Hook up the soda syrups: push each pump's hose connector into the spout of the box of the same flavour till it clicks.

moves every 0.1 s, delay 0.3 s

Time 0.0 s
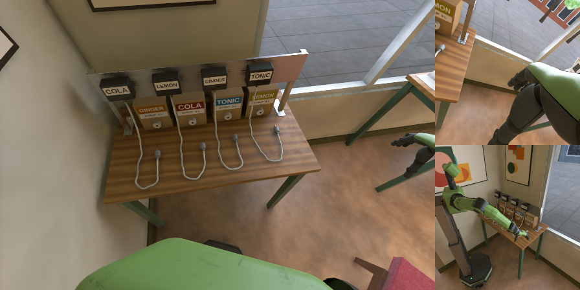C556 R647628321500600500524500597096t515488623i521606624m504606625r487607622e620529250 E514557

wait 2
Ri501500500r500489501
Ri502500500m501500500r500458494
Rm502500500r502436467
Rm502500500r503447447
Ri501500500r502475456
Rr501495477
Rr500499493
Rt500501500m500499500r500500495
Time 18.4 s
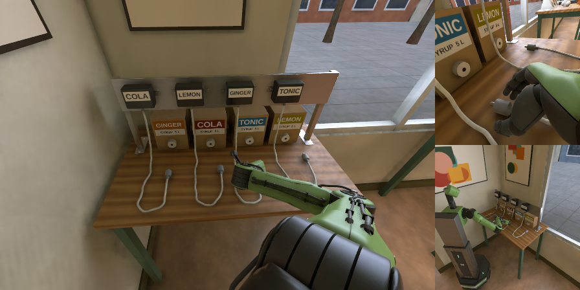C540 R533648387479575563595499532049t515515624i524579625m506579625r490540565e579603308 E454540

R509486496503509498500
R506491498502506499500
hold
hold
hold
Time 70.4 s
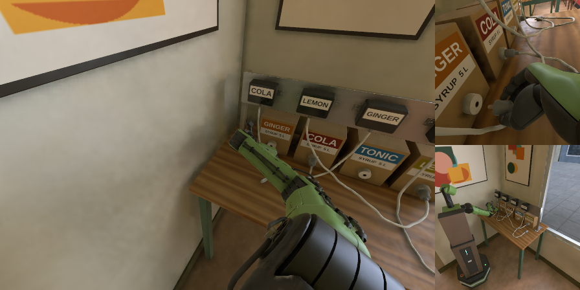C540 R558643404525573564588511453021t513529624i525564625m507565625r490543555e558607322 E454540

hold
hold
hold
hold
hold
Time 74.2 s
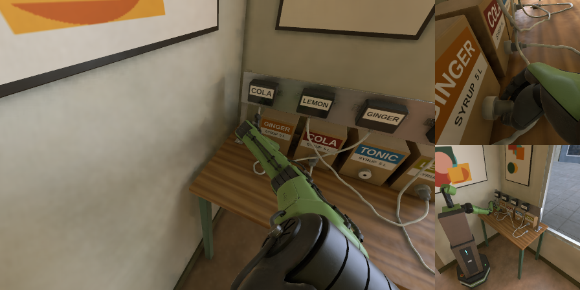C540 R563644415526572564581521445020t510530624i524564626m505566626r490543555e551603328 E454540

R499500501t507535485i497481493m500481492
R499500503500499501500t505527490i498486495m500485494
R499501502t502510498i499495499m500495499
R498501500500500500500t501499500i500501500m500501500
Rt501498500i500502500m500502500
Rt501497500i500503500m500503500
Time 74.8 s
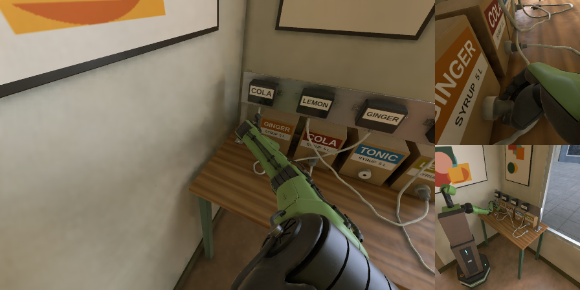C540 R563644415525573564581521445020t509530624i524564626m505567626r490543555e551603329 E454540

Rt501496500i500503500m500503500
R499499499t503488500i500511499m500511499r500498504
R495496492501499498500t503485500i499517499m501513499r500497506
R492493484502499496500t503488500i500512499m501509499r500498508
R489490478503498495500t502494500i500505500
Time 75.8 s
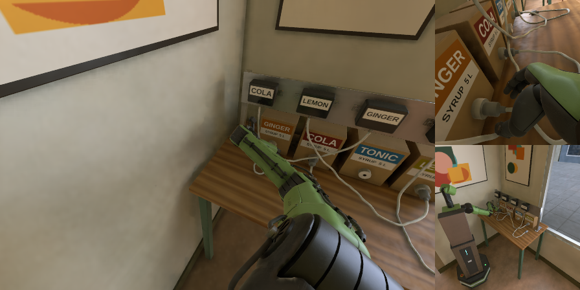C540 R558640407528568568584517448054t514513624i524582625m506582625r490541564e557606324 E454540

R500494481499487491500
R501495482498487490500
R501495483497487490500
R501494483497487490500
R502494482496487489500
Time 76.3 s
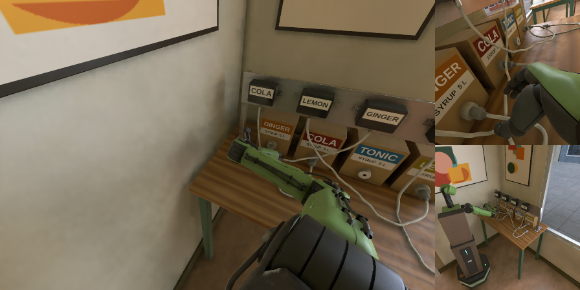C540 R555635394524563574594504466054t515512624i524581625m506582625r490541566e571604316 E454540

R502495482496488489500
R501495483497489490500
R501495485497490491500
R500496488498492493500
R500498491499494495500
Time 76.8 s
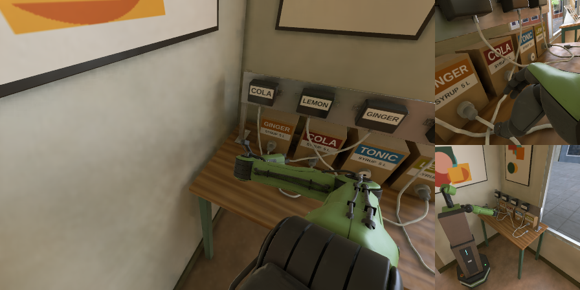C540 R556632385518563575598486488054t515512624i524581625m506582625r490541566e582593313 E454540

R500499496
hold
hold
hold
B500500498
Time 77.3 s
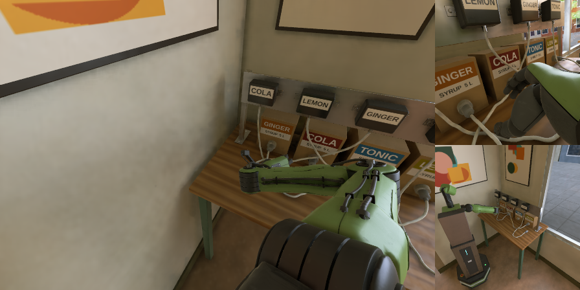C540 R556630378515564576596473504054t515512624i524581625m506582625r490541566e587584314 E454540

B500500490
R500500499 B499500478
B499500465
B499500455
R501500499 B499500446
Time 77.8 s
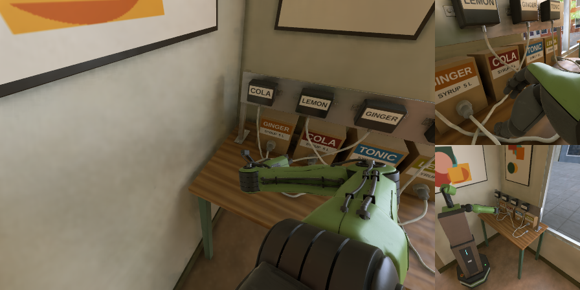C540 R556630379515564575596473503054t515512624i524581625m506582625r490541566e587584314 E454540

B499500439
B499500432
R501500500 B498500426
B498500423
B498500421
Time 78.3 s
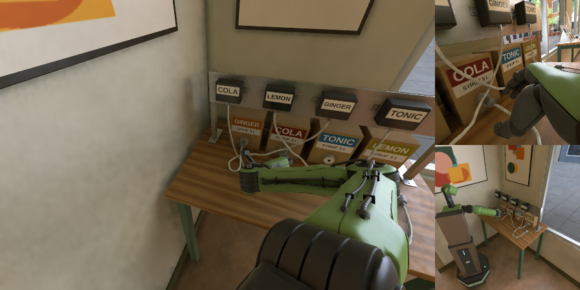C540 R556631378515564575596473503054t515512624i524581625m506582625r490541566e589584312 E454540

R500499499 B498500421
B498500423
B498500426
B498500432
B499500439
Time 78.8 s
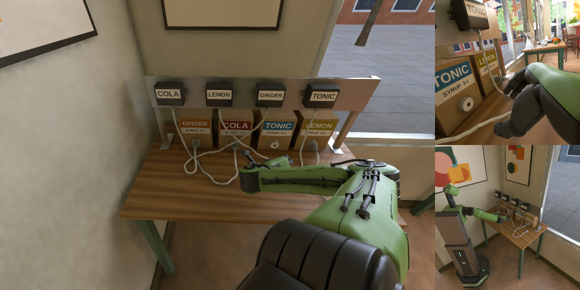C540 R556631378515564576596473503054t515512624i524581625m506582625r490541566e587584314 E454540

R499499500 B499500446
B499500456
B499500467
B499500478
R499500500 B500500489
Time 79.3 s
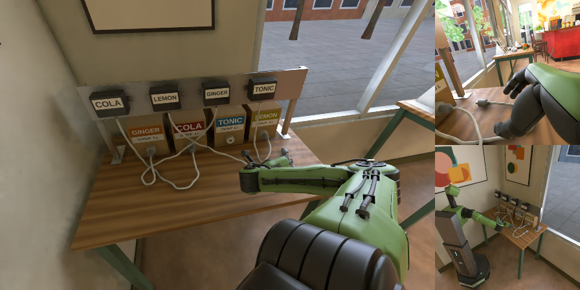C540 R556631378515564576596473503054t515512624i524581625m506582625r490541566e587584314 E454540

R498499501
hold
R500500500
hold
hold
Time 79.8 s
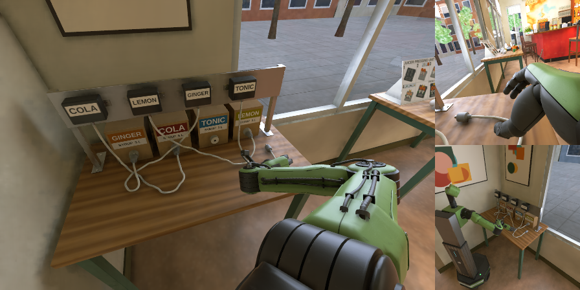C540 R556630378515564576596473504054t515512624i524581625m506582625r490541566e586584314 E454540

hold
R500502508
R502505516500499501500
R503507524500498502500
R504508530499497503500
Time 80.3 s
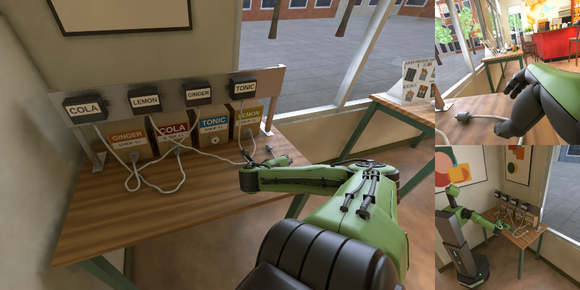C540 R556630378515564576596473503054t515512624i524581625m506582625r490541566e587584314 E454540

R504509533499496503500
R504509533499496503500
R504509534499496504500
R504509534499496504500
R504508532498496504500
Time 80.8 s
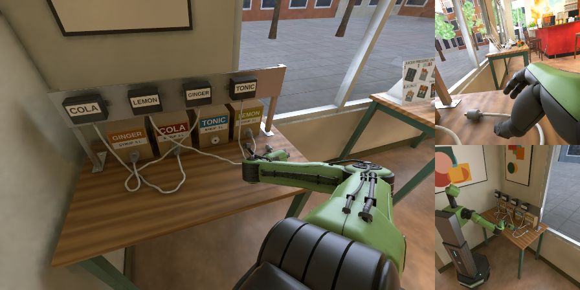C540 R558634392510565575597477508054t515512624i524581625m506582625r490541566e585586315 E454540

R503507530498496504500
R503506524499497503500
R502504517499498502500
R501502508500499501500
hold
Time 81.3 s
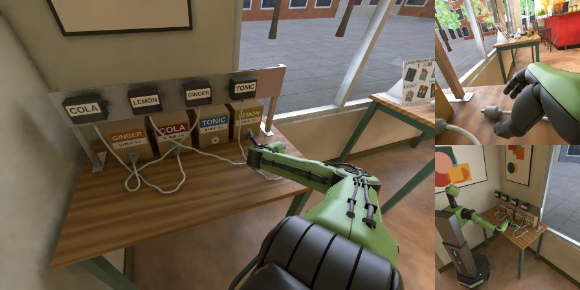C540 R560639409500568573598484515054t515512624i524581625m506582625r490541566e580593316 E454540

R500499500
hold
R500500501t500502500i500499500m500499500
R504504505500499500500t500501500
R508508509499499501500
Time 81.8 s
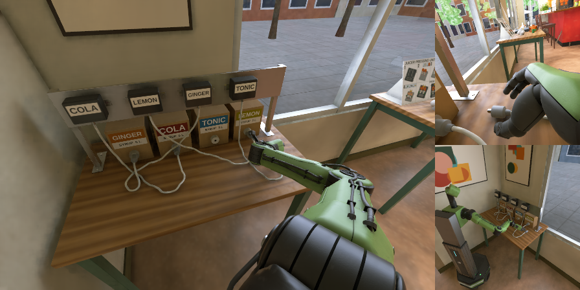C540 R560640414497568573598486517054t515512624i524581625m506582625r490541566e578594317 E454540

R511512513498499501500t501507500i500497500m500497499r500500499
R512515515498498502500t500503500i500497500m500496500r500499500
R510516514498498502500t500507500i500496500m500496500
R506516512497498502500t500501500r500500501
R502514509497499502500t500506500i500496500m500497500r500500499
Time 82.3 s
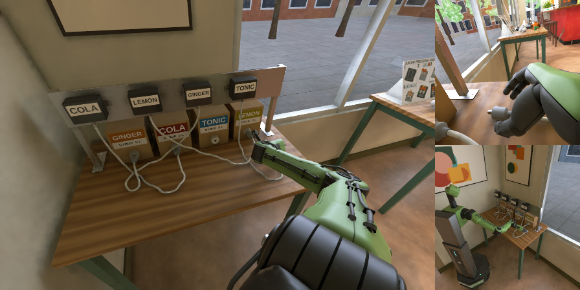C540 R564645419495570571597488519049t515516624i524579625m506579625r490541566e577596317 E454540

R500511506498499502500t500501500m500497500r500501500
R500507502t500503500i500495500m500495500
R500504500500500501500t500503500i500495500m500495500r500500501
Ri500495500m500495500
R500501500t500503500i500495500m500495500
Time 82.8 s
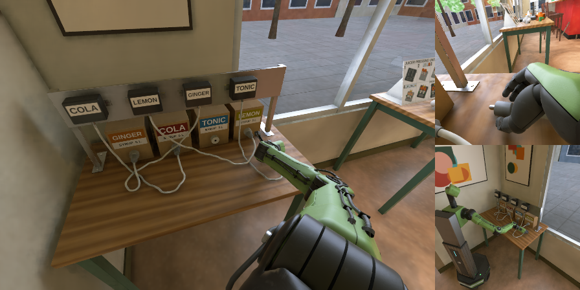C540 R566652424490573568597493522038t515521624i524574625m506574625r490540566e571601318 E454540

R500501500t500503500i500495500m500495500
R500502500500500500500t500503500i500495500m500495500
Rt500504500i500495500m500495500
R499501500i500499500m500495500
Rt500504499i500498499m500498499
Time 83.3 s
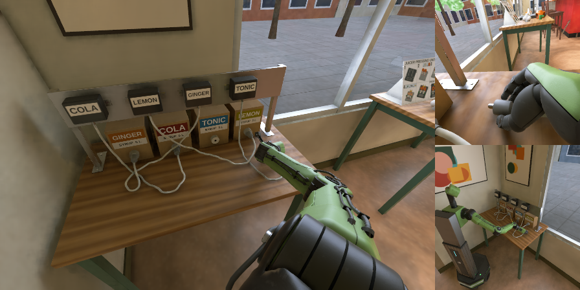C540 R566653424489573568597494522027t515525624i524566625m506567625r490540566e570602318 E454540

Rt501514496i499493498m500494497r500500497
Rt502523493i498488497m499490495
R500500500t502524492i498487496m499488495r500500497
Rt502524492i498486496m499487495r500500497
Rt501520494i498488496m500489496r500500497
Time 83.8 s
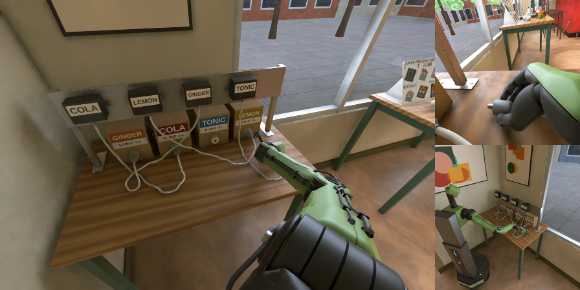C540 R566654424489573568597494522023t516527624i524565625m506565625r490540565e570602318 E454540

Rt501516496i498490497m500491497
Rr500500497
R500499500t501517495
R500491498501501499500i499491497r500501497
R500481497502501497500
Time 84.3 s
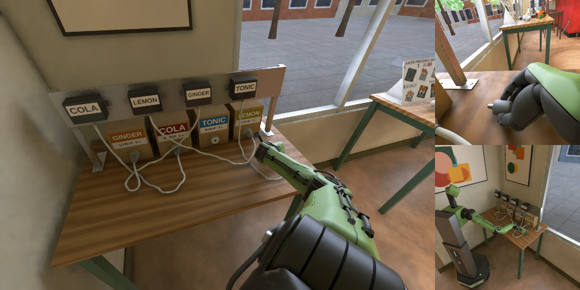C540 R566654424489573568597494522022t516527624i523564625m506564625r490540561e570602318 E454540

R500472494504502495500
R501465490505503494500r500501498
R500459485507505493500t501519494i499490497
R496457481508505492500t501521494i499489497m500490496r500501499
R483464479506504495500t502524492i498488496m499488495r500501499
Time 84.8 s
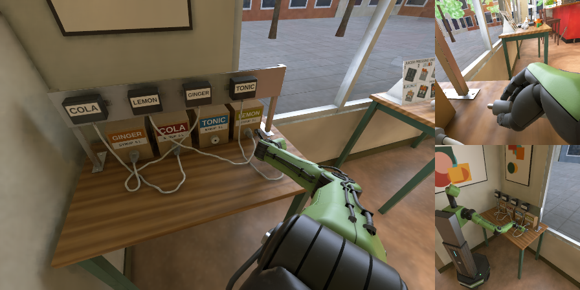C540 R566644422495570571597488519022t515527624i524564625m506564625r490541557e574598318 E454540

R470473478503503499500t502525492
R459484480500502504500r500501500
R454493483497499508500i498488496
R452499484496498511500
R452500485495497511500
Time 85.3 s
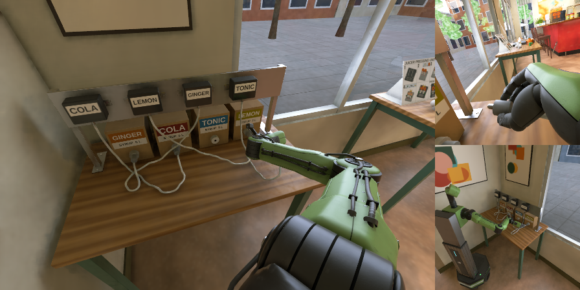C540 R558626412505563578597479511021t515527624i524563625m505564625r490543555e580587319 E454540

R451499485495497512500
R451499485495497512500
R452501486495496512500
R453503489495496512500
R457509498494496512500
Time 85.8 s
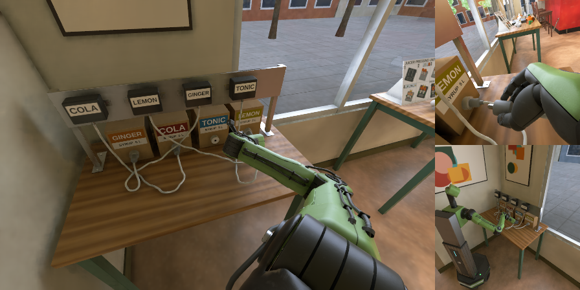C540 R532625403489568572599500515021t515527624i523563625m505564625r490543556e570601319 E454540

R462516509495496510500
R471522518496496508500
R480525524497496506500
R488525526497497504500
R492523525498498503500
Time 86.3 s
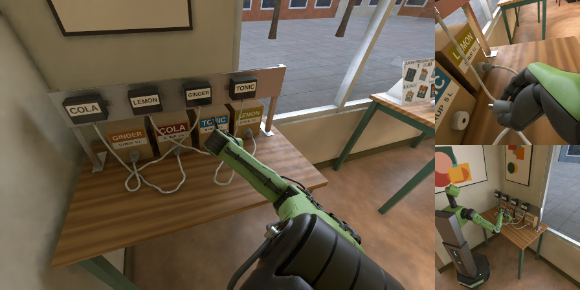C540 R510629401471571565596520521021t515527624i523563625m505564625r490543556e552614319 E454540

R494518521499498503500
R496513515499499502500
R499507507
R500502502
Rt503521493i499489497m500489495
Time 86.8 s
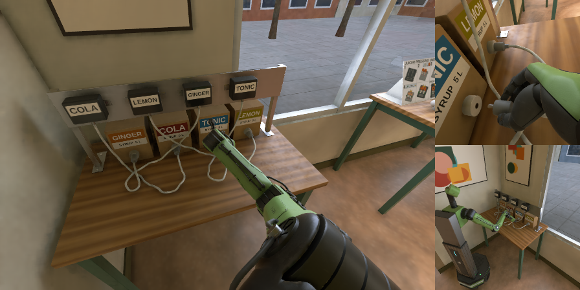C540 R502642414462571559592529525021t515527624i523563625m505564625r490543556e541616321 E454540

Rt503518494i499491497m500491496
Rt503521493i499489497m500489495
Rt503525492i498487496m500488495
R499501503499500500500t504533487i497483494m500484492
R497502509m500483492
R495502512498499501500t504535486i497481494m499482492
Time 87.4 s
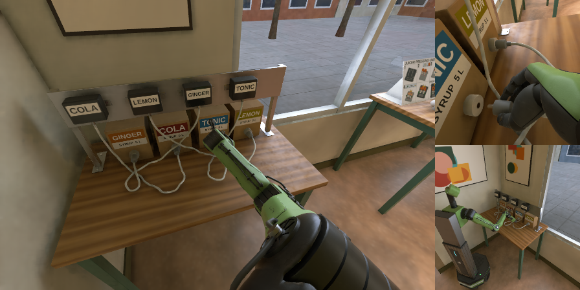C540 R502643416461571559592530525021t515527624i524563625m506564625r490543556e539616322 E454540

R495501512
R496500511499500501500
R496499511499500502500
R495499511
R493499511500500502500
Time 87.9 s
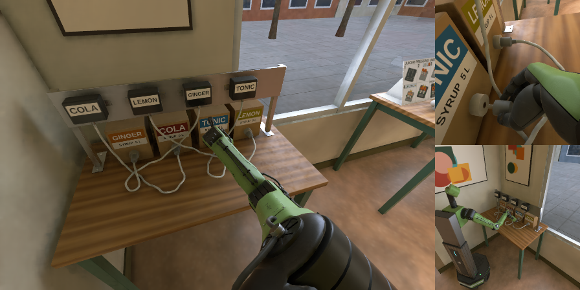C540 R501644419460572557592531525021t515528624i524563626m506563625r490543556e535614324 E454540

R492499512500500503500
R491499512
R492499511501499502500
R492499509
R492498506501499501500
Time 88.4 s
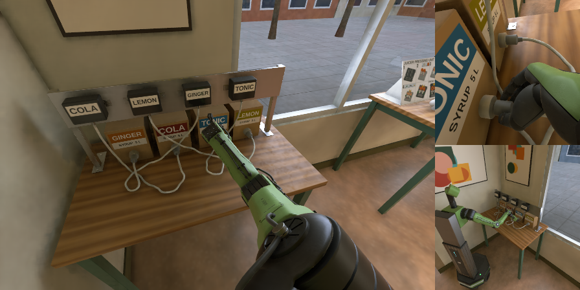C540 R499644426459572556591534523020t513528624i524563626m504564626r490543556e529611328 E454540

hold
hold
hold
R495499503
R497499500502498499500
R499500498
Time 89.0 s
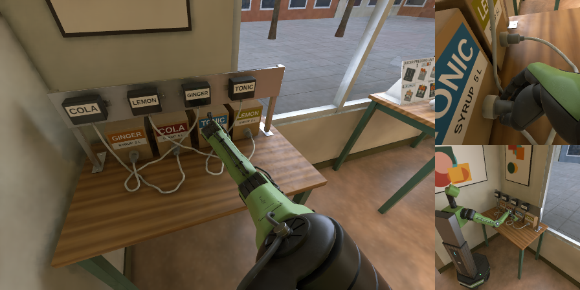C540 R498644427458572556591535523020t512529624i524564626m504565626r490543556e527610329 E454540

R500499496501499499500
hold
R499499498500500500500t503533486i497480492
R499499498
hold
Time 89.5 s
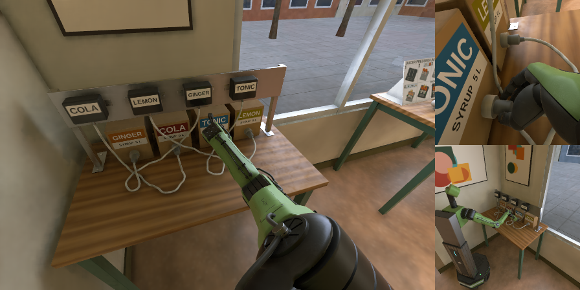C540 R499644425459571557591533524020t515529624i524564626m505565626r490543556e531612327 E454540

R500499498
R500499498
R499499500
R498499503t502526490i496486495m500486494
R499499501t501509498i499495499m500495498
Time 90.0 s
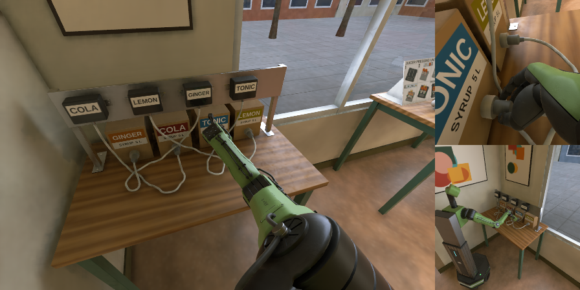C540 R500644425459571557591533524020t515529624i526563626m505564626r490543556e531612326 E454540

R498499499t501499500i500501500m500501500
R499500499500500500500t501498500i501502500m500502500
Rt501497500i501503500m500503500
Rt501496500i500504500m500503500
R500499499t501490500i500513499m501511499r500498504
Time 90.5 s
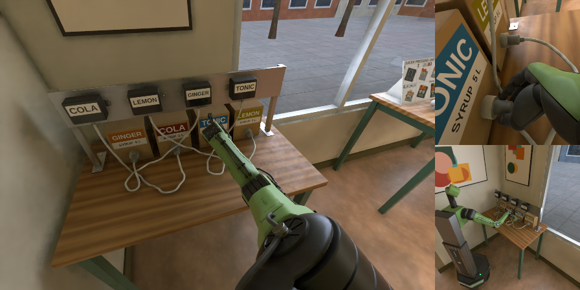C540 R499644426459571556591534524022t514527624i525564626m505565626r490543556e530611327 E454540

R501492496500500499500t501487500i498515499m501514499r500499505
R503485490501501498500t500499500i498502499m501502499r500499505
R505480483501502498500t500495500i498504500m501504500r500499506
R507478476502502497500t500497500i499502500m501502500
R509481468502502496500t500488500i500512500m500511500r500499504
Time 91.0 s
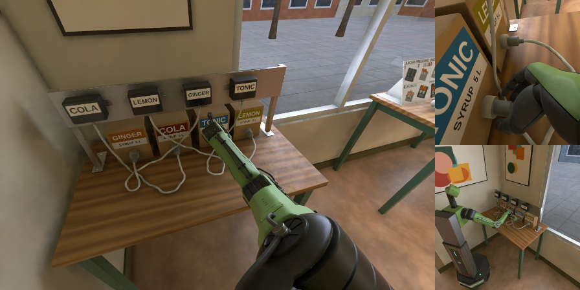C540 R499643425459572557591533524043t515518624i526576625m505576626r490542559e531611327 E454540

R511487463502503496500t500498500i500502500m500502500
R511490462502503497500t500492500i500508500m500508500
R510492465502502497500t500497500i500502500m500503500
R508494473501501497500t500490500i500510500m500510500
R505497482
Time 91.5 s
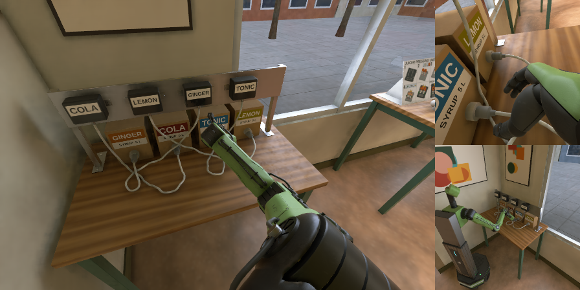C540 R504633409466572561594526521058t515510624i524584625m506583626r490541566e542614322 E454540

R502499491500501499500
hold
hold
hold
hold
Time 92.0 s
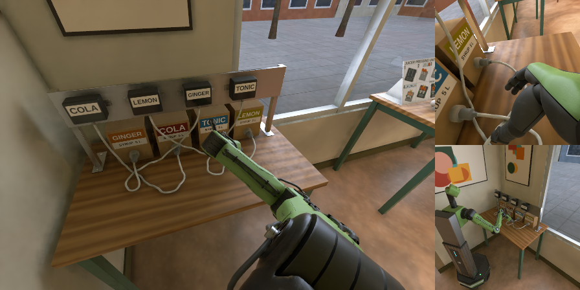C540 R508630398470572563595523519078t515500624i524593626m506593626r490541566e551615318 E454540

hold
hold
hold
R500499499
hold
R500500500
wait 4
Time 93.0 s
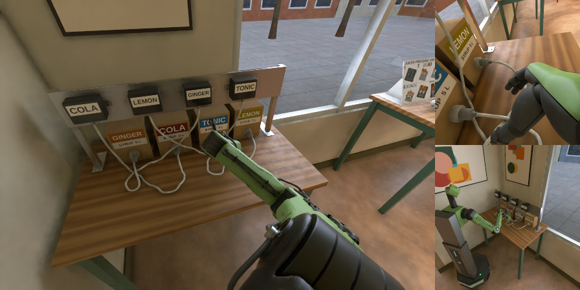C540 R508630398470572563595523519078t515500624i524593626m506593626r490541566e550615318 E454540

hold
hold
hold
hold
hold
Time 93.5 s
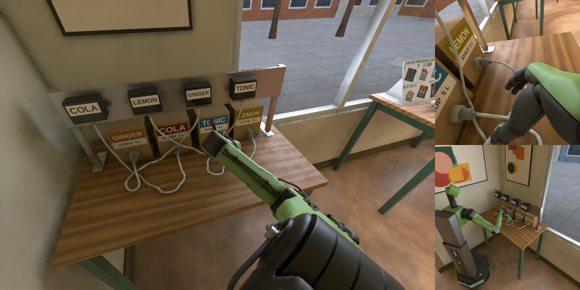C540 R508630398470572563595523519078t515500624i524593626m506593626r490541566e550615318 E454540

done
